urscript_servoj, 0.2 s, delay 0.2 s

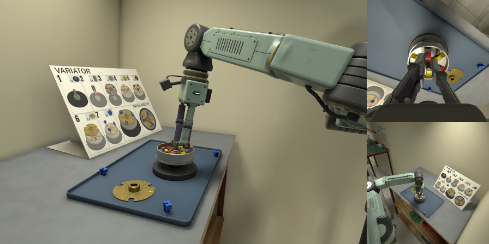R joints -95 101 72 116 -100 -98 111, 585 264 102, 10 10 -99, -72 70 0, 13. Torso joints 620. Base. Camera 263 764 273, 53 -82 -22, -83 -55 5
servoj([-1.6634, 1.7663, 1.2611, 2.0254, -1.7524, -1.7075, 1.9408])
rq_move(228)
set_torso([0.620])
set_base([0.000, 0.000, 0.0000])

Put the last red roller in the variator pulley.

servoj([-1.6666, 1.7413, 1.2879, 2.0451, -1.7199, -1.6914, 1.9334])
rq_move(238)
